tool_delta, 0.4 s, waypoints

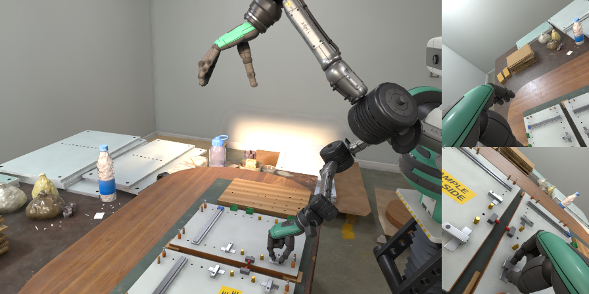R 192 657 852, -3 100 0, -93 -3 37, 1, tips 15 36 124, 16 59 126, 7 45 63, -10 43 56, -22 42 51. L 22 115 802, 0 100 0, 99 0 -16, 96, tips 15 12 123, 21 -106 124, 4 -106 125, -13 -107 122, -28 -104 102. Base. Camera 884, 1 33 94, 100 -2 0

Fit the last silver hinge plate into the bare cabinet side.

R499500503501498500499t502515495i502484495m500500500r500499500l500500500 L500497501500500500500 B500500500
